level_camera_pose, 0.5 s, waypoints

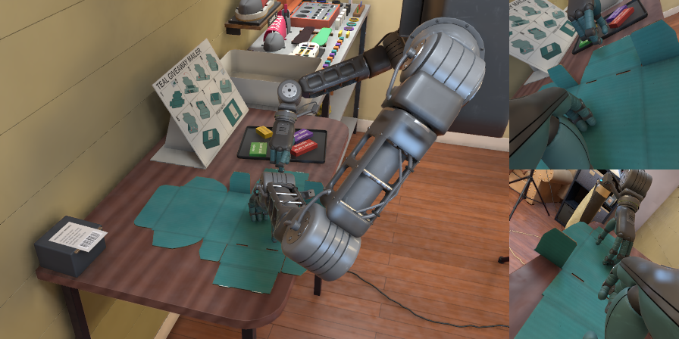R 73 857 1348, -3 99 -11, -25 -12 -96, 29, tips 16 17 107, 16 77 108, 6 44 74, -10 41 66. L 22 884 1113, 0 100 1, 29 1 -96, 75, tips 16 -2 124, 21 -93 125, 4 -93 125, -12 -94 122. Base. Camera 1741, -1 54 84, 100 2 0
R518714587497599489475488404029t500500500i500500500m500500500r500500500 L506721528500600501529501404075t500500500i500500500m500500500r500500500 B500500500

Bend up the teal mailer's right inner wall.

R520726597497599489475489404030i500499500 L506724527500600501528501404075t500501500i500501500
